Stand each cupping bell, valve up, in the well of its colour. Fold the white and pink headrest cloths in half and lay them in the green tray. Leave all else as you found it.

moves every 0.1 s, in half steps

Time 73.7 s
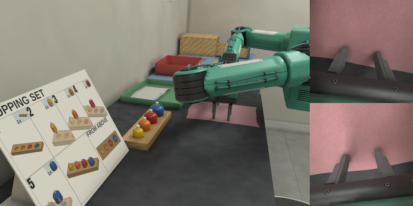C519 R589624606500600500403500525050e622550691 L576625558500600500597500475050e531565477

R501504497501500502490 L501506502501500502490
R501504497501500502490 L501506502501502502490
R500504496500500500490 L501506504503500501490
R497504497500500500490 L500506504503500501490
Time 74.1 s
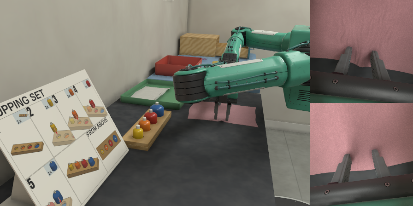C519 R590624606500600500403500525032e622550691 L576625558500600500597500475032e531566477

R499504496501500502490 L500506504501500502490
R499504498501500502490 L500506504501500502490
R499504496498500501490 L500506504503500501490
R499504496498500501490 L500506504503500501490
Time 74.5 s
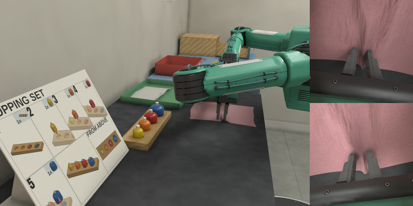C519 R589624605500600500403500525018e621550691 L576625559500600500597500474013e531566478

R499504496501500502490 L499506503501500502491
R499504498501500502491 L501506502501500502493
R499504498500500500494
R500504500
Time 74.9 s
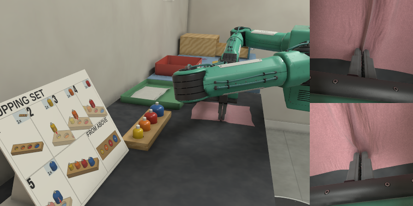C519 R589624605500600501403500525003e621550690 L576625559499600500597500474003e531566479

hold
hold
R502486499 L498488501
R502464499 L498466501
R502434499 L503432501502500499495
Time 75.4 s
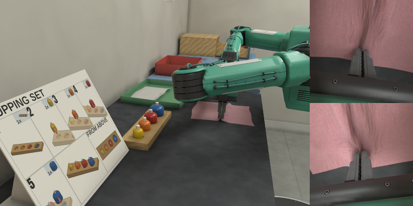C519 R589621605500600501403500525002e621548690 L576622559500600500597500474002e531564478

R504410499 L506408500
R501394497e509438501 L504394500
R501390497e514432503 L502390499
R500390500 L502392499
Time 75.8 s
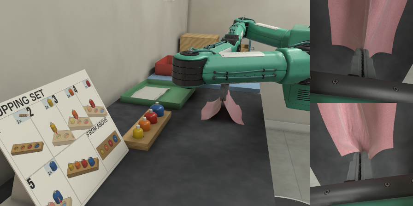C519 R589600605500600501403500525002e623536691 L576601559500600501597501474002e530552479

R498392505500502500500 L500394504
R483404523 L484402525e500442523
R468424546 L467420547e499452532
R453454567498504501500 L449452569500502500500
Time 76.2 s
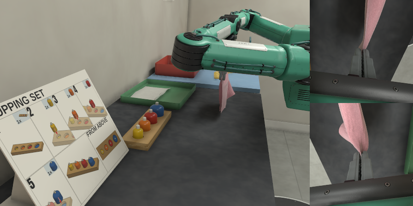C519 R586580610500600501403499526002e629526692 L572580564500600501597500474002e530539483

R444482579 L438480579500504500500
R440496585500504500500 L434494585500504500500
R440500585502504499500e521512516 L434500585501504502500
R440498585503504501500e514508510 L434500585
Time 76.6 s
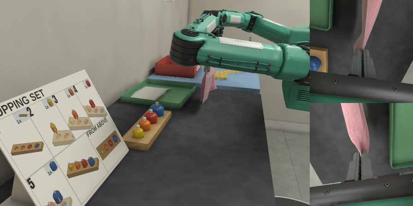C519 R572577627500600499404500528002e635529696 L558578582501600500596499472002e529539495

R442498584501504502500e509512507 L436500584501502502500
R444500579e504512505 L438500579503504501500
R448500571501504502500e498508501 L442500571
R462498553 L456500553
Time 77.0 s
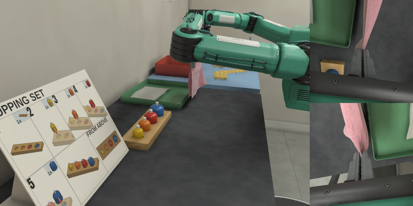C519 R560577645500600499405500531002e637531698 L545578599501600500595499470002e529539508

R476498533 L472500534
R490498514 L489500515501502502500
L496500501
R501498497
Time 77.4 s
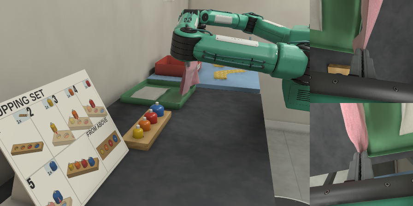C519 R557577649499600499405499531002e637532698 L541578604500600501595500469002e530539513

hold
hold
hold
hold
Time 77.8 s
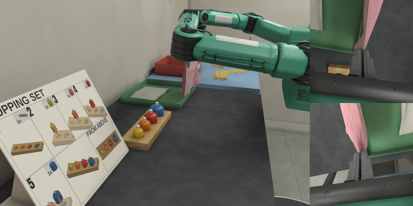C519 R557577649499600499405499531002e637532698 L541578604500600501595500469002e530539513

hold
hold
hold
hold
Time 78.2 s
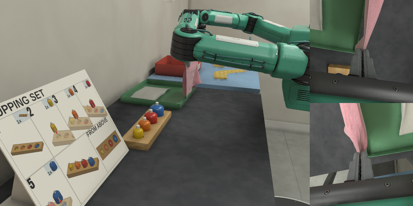C519 R557577649499600499405499531002e637532698 L541578604500600501595500469002e530539513

R496514500 L497516497
R485534501501500497500 L489536500
R474554504 L478556504500498500500
R460564509 L465564509e499526509
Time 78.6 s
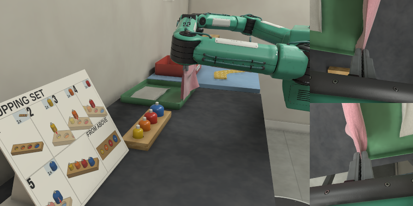C519 R553584650500600500405500531002e634535697 L538585605500600500595500469002e530543512

R449564513 L452564514
R441558518e458528480 L439558519501500502500
R435556520e451526474 L435556520
R433556521e450526470 L432554519
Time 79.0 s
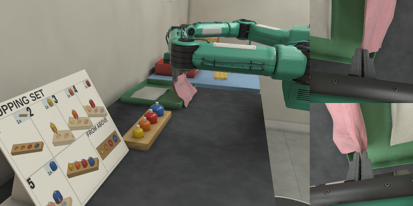C519 R541597654501600500405501531002e626541693 L526598609500600500595500470002e530548515

R437552520 L434552519
R439548521 L436550518
R439546521 L439546519
R441546518 L441544518
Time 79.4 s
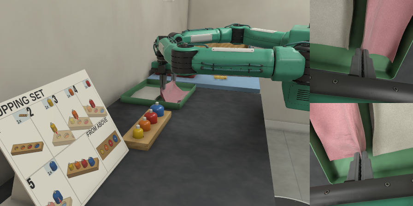C519 R527609658501600499405501531002e616547686 L512610613500600500595500470002e531554521

R443540518 L443540518
R451534517503500501500 L448534515
R458524514 L457524512
R469516510 L469514510
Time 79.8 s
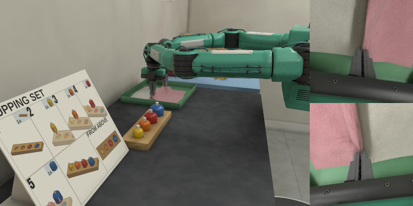C519 R516617662501600500405501531002e608552678 L501618617500600500595500470002e534558528

R484506504 L484506504
hold
hold
hold
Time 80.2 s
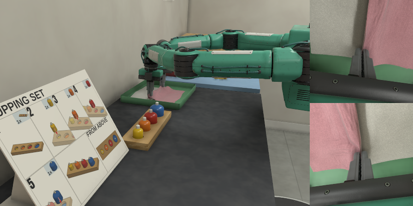C519 R514618663500600500405500531002e606553676 L499619617500600500595501470002e534559530

hold
R502498499500498500524 L501498497500500500524
Re495496493
R501498497500500500500
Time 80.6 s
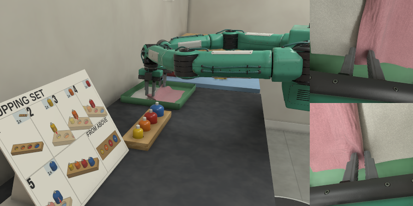C519 R514618663500600500405500531023e606553676 L499619617500600500595500470026e534559530

R501496497
R501494497 L502494499
R502480499 L502480499
R502460499 L504460499
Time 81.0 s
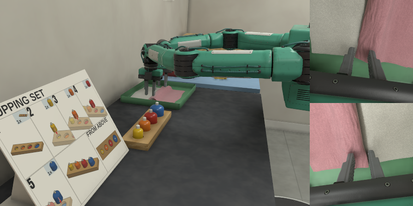C519 R513617663500600500405500531026e606551676 L499617617500600500595500470026e534558530

R506434498 L507436497e499468503
R514418492500500500534 L517418494500500500534e497458497
R536414488 L536414488
R556420483e538458533 L556420483
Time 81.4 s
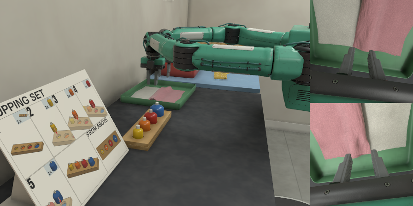C519 R517602662500600500405500531047e609544680 L502602616500600500595500470026e533550527

R564430482 L564430482
R561442481 L561442481
R546460485 L546460485e497476486
R529474491 L529474491e500482494
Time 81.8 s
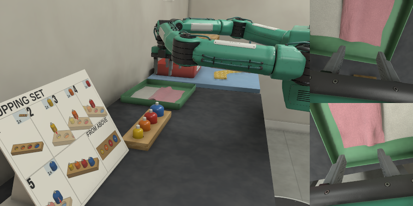C519 R529589658500600500405500531060e618537687 L514590613499600500595501470060e531544521

R515486494 L515486494e500496500
hold
L501500497
hold
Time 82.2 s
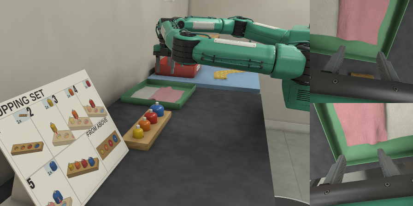C519 R530588658500600500405500531060e619536688 L516589613500600500595500470060e531544521

hold
hold
hold
hold
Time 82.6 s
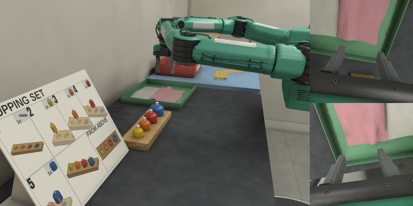C519 R530588658500600500405500531060e619536688 L516589613500600500595500470060e531544521

hold
hold
hold
hold
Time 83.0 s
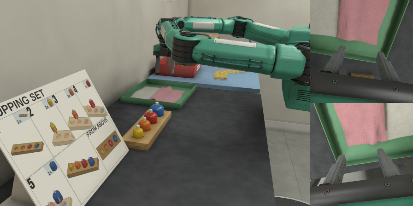C519 R530588658500600500405500531060e619536688 L516589613500600500595500470060e531544521

done
